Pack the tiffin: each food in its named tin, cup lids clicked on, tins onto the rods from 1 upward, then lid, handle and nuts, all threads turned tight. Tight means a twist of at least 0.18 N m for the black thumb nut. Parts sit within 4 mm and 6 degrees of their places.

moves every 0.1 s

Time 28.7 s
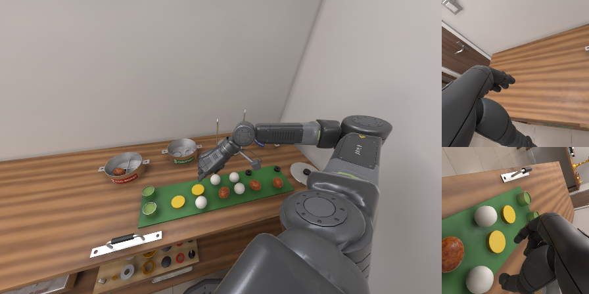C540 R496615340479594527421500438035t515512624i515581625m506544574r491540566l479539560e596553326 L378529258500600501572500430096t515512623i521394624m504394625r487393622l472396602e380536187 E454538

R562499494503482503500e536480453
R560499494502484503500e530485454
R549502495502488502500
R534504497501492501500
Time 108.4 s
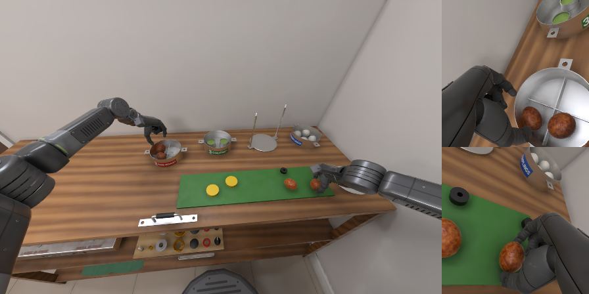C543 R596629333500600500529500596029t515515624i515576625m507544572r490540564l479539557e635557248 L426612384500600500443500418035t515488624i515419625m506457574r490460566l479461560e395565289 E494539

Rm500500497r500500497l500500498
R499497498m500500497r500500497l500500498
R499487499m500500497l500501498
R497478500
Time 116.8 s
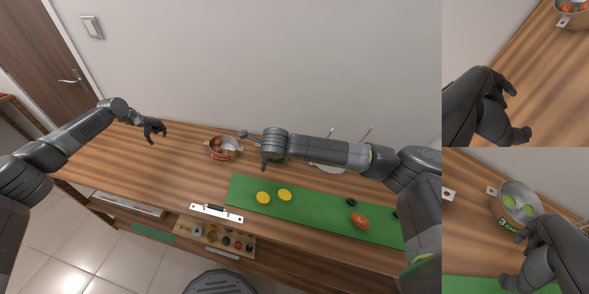C543 R550616347500600500553500585035t516512624i515581626m506544574r491540566l478539559e610564294 L426612383500600500443500418035t515488624i515419625m506457574r490460566l479461560e395565289 E494539

R552498461499476500500
R552498461500476500500
R552498461500477500500
R552498461500478500500
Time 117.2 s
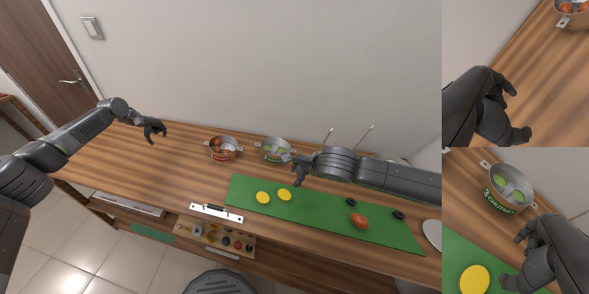C543 R572615330500600500520500598035t516512624i515581626m506544574r491540566l478539559e632559260 L426612383500600500443500418035t515488624i515419625m506457574r490460566l479461560e395565289 E494539

R553497461500478500500
R553498461499478500500
R553498460499480500500
R551497462500482500500
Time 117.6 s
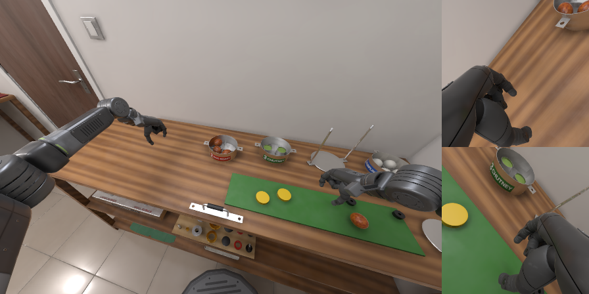C543 R595615314500600499488501599035t516512624i515581626m506544574r491540566l478539559e635549223 L426612384500600500443500418035t515488624i515419625m506457574r490460566l479461560e395565290 E494539

R548496464501485500500
R543498468501487500500e485489458
R534501475500490500500e490501471
R522505484500493500500
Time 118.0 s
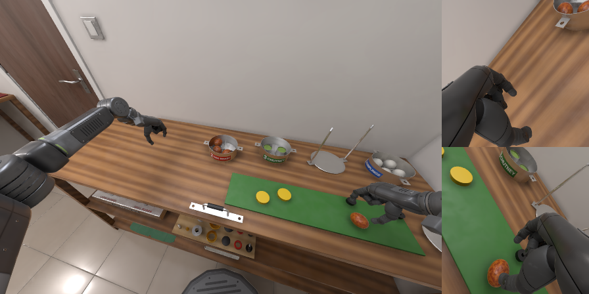C543 R613615300499600500470500595035t516512624i515581626m506544574r491540566l478539559e629544204 L426611384500600500443500418035t515488624i515419625m506457574r490460566l479461560e395565290 E494539

R510511492
R502513497
R499507500
hold
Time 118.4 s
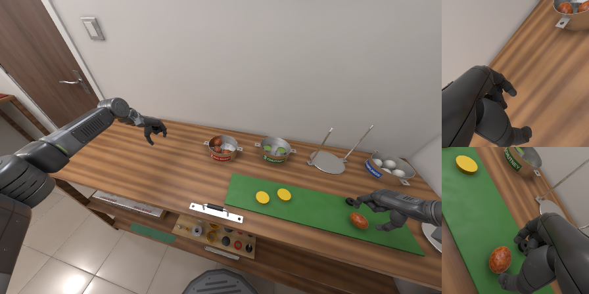C543 R616619298499600500467500595035t516512624i515581626m506544574r491540566l478539559e629545203 L426612384500600500443500418035t515488624i515419625m506457574r490460566l479461560e395565290 E494539

hold
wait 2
R498499500
R497498500
R498498500
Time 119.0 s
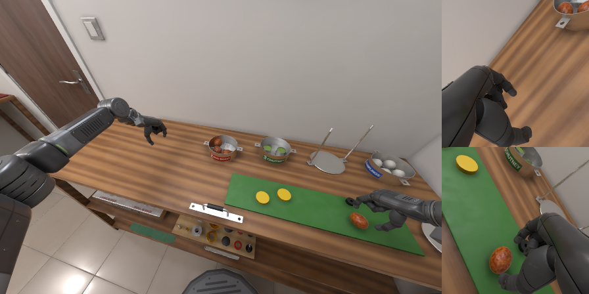C543 R616619298500600500467500595035t516512624i515581626m506544574r491540566l478539559e629545203 L426612384500600500443500418035t515488624i515419625m506457574r490460566l479461560e395565290 E494539

hold
R499499500
hold
R499504500t499496500i500504500
R498513499500500499500
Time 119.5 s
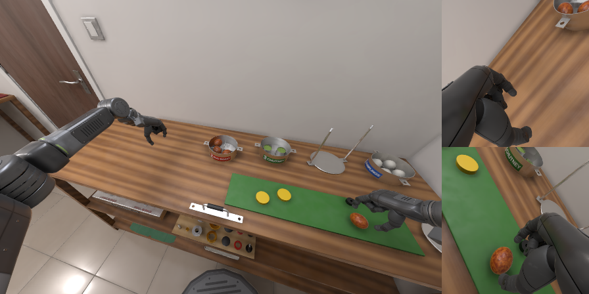C543 R616621299500600500467500595038t515510624i515583626m506544574r491540566l478539559e629545204 L426612384500600500443500418035t515488624i515419625m506457574r490460566l479461560e395565290 E494539

R498520499
R498521499t500499500
R499515500
R499507500
